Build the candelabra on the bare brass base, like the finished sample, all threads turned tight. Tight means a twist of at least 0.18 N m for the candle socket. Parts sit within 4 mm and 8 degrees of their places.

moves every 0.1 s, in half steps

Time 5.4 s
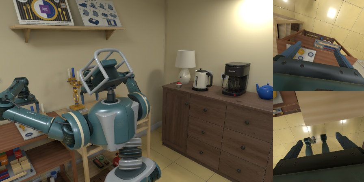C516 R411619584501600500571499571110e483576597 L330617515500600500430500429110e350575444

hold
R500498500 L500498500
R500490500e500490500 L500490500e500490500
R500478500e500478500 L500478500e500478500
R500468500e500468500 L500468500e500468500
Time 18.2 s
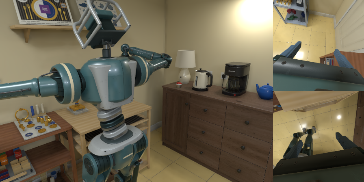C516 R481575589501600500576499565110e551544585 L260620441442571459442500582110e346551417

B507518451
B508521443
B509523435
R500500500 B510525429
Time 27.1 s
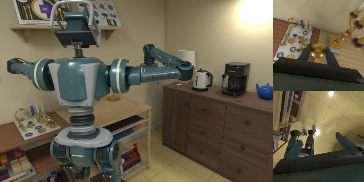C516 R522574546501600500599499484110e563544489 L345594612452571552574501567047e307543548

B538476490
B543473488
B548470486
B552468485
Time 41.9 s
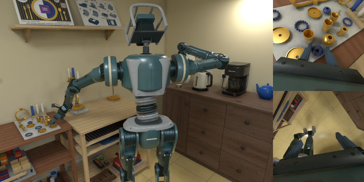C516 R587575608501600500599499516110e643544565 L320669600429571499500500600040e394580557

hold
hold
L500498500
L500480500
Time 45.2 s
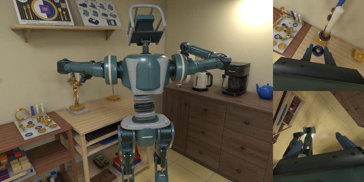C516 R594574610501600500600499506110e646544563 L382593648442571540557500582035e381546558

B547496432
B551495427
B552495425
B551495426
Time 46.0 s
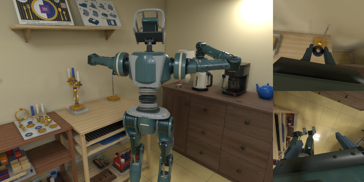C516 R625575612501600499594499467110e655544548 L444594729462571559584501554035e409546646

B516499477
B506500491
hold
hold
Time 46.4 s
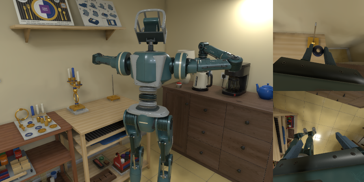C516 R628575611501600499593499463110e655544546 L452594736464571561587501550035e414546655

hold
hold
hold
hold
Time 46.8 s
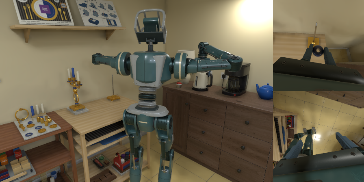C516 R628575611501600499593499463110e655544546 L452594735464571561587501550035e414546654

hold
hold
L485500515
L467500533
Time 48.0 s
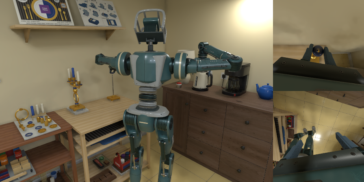C516 R628575611501600499593499463110e655544546 L429597762464572560586501550035e419548661

L496518509
hold
hold
hold
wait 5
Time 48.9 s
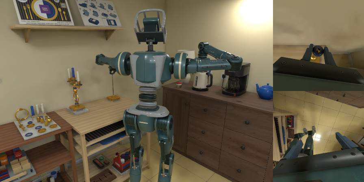C516 R628575611501600499593499463110e655544546 L428599763464571560586501550035e420549661

L499510498e504494503
L499520498
L500526500
L500534500
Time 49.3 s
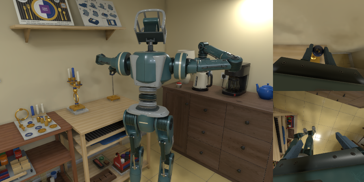C516 R628575611501600499593499463110e655544546 L428603763464571560586501550035e421548662

L500542500
L500550500
L498566501
L500586500
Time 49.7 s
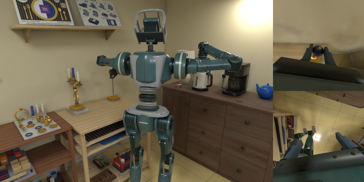C516 R628574611501600499593499463110e655544546 L428611763464571560586501550035e422552663

L500598500
L500598500
L500598500
L500598500e539540518
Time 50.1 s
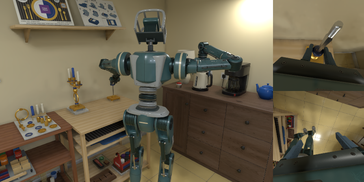C516 R628574611501600499593499463110e655544546 L428634764464571560586501550035e428560667

L500598500
L500594500
L501584497
L500566500
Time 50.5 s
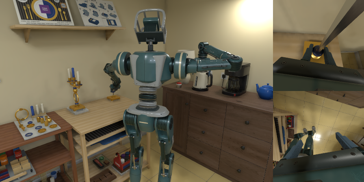C516 R628575611501600499593499463110e655544546 L428654763464571561586501550035e438571670

L500546500
L500528500
L502514499
hold
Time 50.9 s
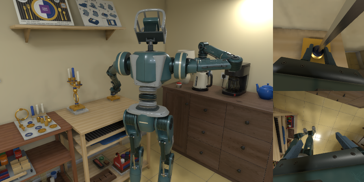C516 R628575611501600499593499463110e655544546 L428661764464571561586501550035e443577670

hold
L501504497499500498515
hold
L500502500
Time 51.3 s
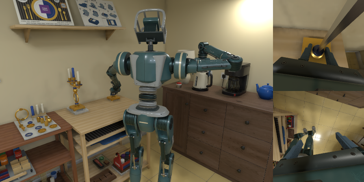C516 R628575611501600499593499463110e655544546 L428661763465571561586500550047e442577670

hold
L502496499
L507486487
L515474472501500502500
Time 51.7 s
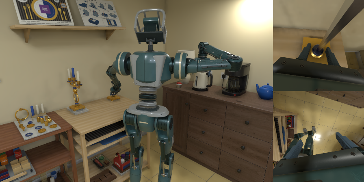C516 R628575611501600499593499463110e655544546 L428660762465571561586500550050e440576670

L523458454
L529444447
L523422458e441442477
L514406475e449444477
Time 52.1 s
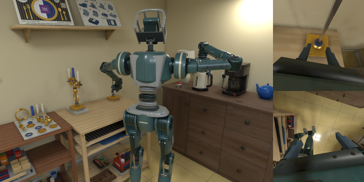C516 R628575611501600499593499463110e655544546 L433651754464571561587501550050e427565665

L507396487e459448478
L503392496
L501390502
L498392501
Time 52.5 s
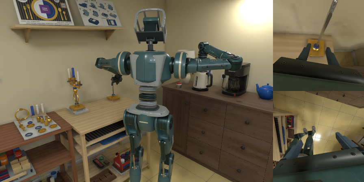C516 R628575611501600499593499463110e655543546 L435626751464571561586500550050e419555660

L498390501
L500390500
L501390502
L501392502
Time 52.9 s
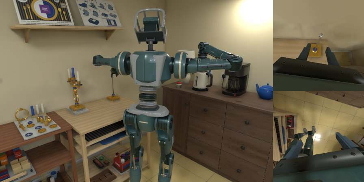C516 R628575611501600499593499463110e655543546 L435606751464571561586500550050e415549656

L500392500
L500390500e501470497
L498390501
L499390503
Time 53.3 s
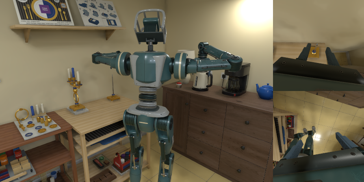C516 R628575611501600499593499463110e655544546 L435579751464571561586500550050e414544655

L500396500
L500404500
L500426500
L500450500
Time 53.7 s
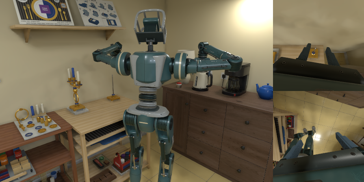C516 R628574611501600499593499463110e655544546 L435559751465571561586500550050e416539656

L501476502
hold
hold
hold
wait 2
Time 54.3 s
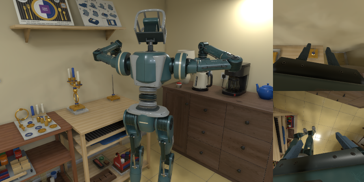C516 R628575611501600499593499463110e655544546 L435556752464571561586500550050e417539657

B498501500
B493503500
L497500499 B488506499
B484509498
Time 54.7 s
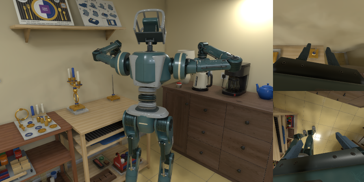C516 R626575609501600499593499463110e653544544 L433557750464571561586501550050e415539655

B480512498
B475514498
B470516497
B466518497
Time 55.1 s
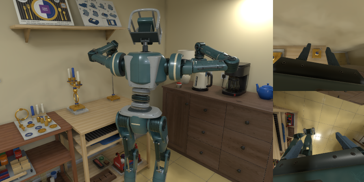C516 R617575601501600499593499463110e644544536 L425557743465571561587501550050e406539648

B462521497
B459523497
B455525496
B452527495
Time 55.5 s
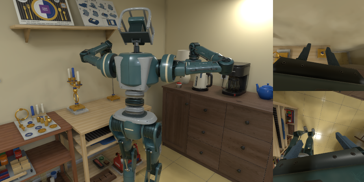C516 R604575589501600499592499462110e628544522 L414557733465571561587500549050e392539637

B448529495
B445530495
B443531495
B441533495
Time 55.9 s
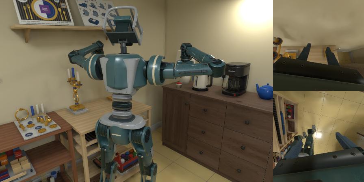C516 R585575572501600499592499461110e607544503 L396557718466571562588500548050e373539622

B439534495
B437535494
B436535494
B434536494
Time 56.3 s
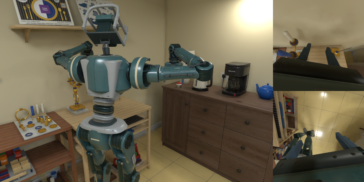C516 R559575549501600499591499459110e583544482 L373556699467571562589500546050e350539605

B434537494
B433537494
B433537494
B434537494
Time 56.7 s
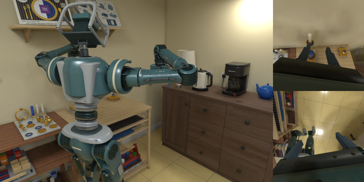C516 R537574530501600499590499457110e556544461 L353557683468571563589500545050e326539587

B435536494
B435536494
B436535495
B438534495
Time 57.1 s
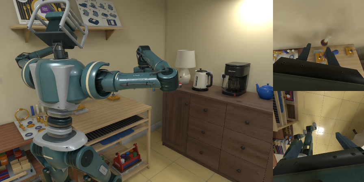C516 R511575509501600499590499456110e530544440 L331557665470571563590500543050e302539570

B440533495
B442532494
B445531495
B448529495
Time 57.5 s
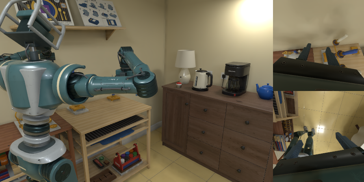C516 R485574489501600499589499454110e506544421 L307556648471571564591500541050e280539555

B450527496
B453525496
B457524496
B461522496
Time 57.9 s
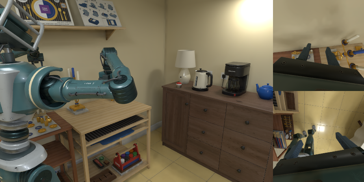C516 R469574476501600499588499453110e487544407 L292556637471571564591500540050e262539544

B465519497
B470517498
B474515498
B478512498
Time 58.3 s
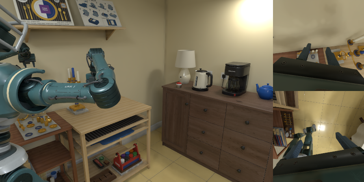C516 R455574466501600499588499453110e473544398 L280556628472571565592500540050e250539536

B482509498
B487507499
B492505499
hold
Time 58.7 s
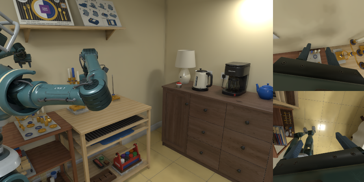C516 R448574461501600499588499452110e468544393 L274556624472571565592500539050e245539533

hold
hold
hold
hold
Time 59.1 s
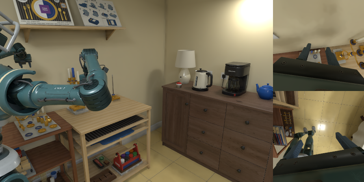C516 R449575461501600499588499452110e468544393 L275556624472571565592500539050e245539533

hold
L503500501
L505502502500504500500
L511504503498506501500
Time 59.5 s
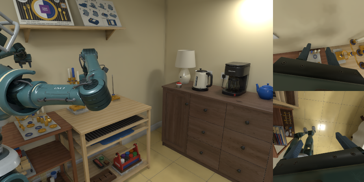C516 R449575461501600499588499452110e467544393 L275557624473571565592500538050e245539533

L518506504498510501500e505508506
L525508505496514502500e510512511
L531512507496516502500e510516511
L536516508496520502500e510516511
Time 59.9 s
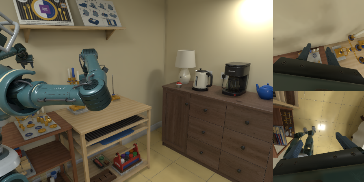C516 R449575461501600499588499452110e467544393 L280558626478572565595502530050e247541534

L540520508496522500500e509518509
L544522506496526500500e510524511
L547524507494528501500e513530511
L547530507494528501500e513534511
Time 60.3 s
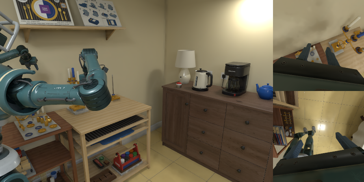C516 R449574461501600499588499452110e467544393 L289563627490575566599504511050e249546537

L547534507496530500500e513538511
Re503506501 L544536506496530497500e511542508
L540540504496530497500e512548505
L537544501495530496500e510550502
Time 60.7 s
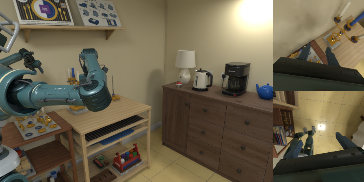C516 R449574461501600499588499452110e468544393 L298571629505577564599503489050e252554539

L528548501497530495500e505550497
L522550502499528494500e503552494
L510552502499526494500e504558491
L500556500499522494500e502560486
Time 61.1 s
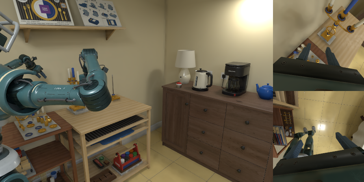C516 R449575461501600499588499452110e468545393 L303581629521577560595498469050e253566538

L490556498501520493500e499558480
L478556498503518494500e496558475
L467558497503514494500e492556472
L457560495503510494500e491554469
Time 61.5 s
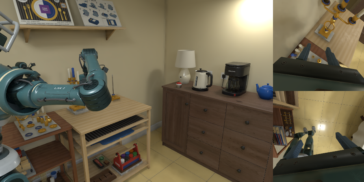C516 R449575461501600499588499452110e468544393 L299593628533575557590494456050e252578533

L450558495504506495500e489548465
L440556493504504498500e488542464
L434554490504502500500e487540462
L432550486504502500500e486538460
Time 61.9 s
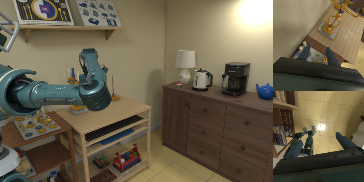C516 R449575461501600499588499452110e468544393 L287606627537573558588494453050e250588525

L432546486505500502500e485532463
L431542484504498503500e486526464
L433538483504496503500e487522466
L440532484505496504500e488518468
